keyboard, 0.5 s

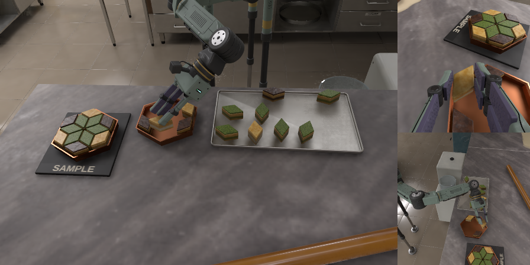R -142 589 640, -73 62 -30, -38 0 92, 33. Camera 1541, -5 72 69, 100 7 0

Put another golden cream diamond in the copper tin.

> a1 f7 s2 x3
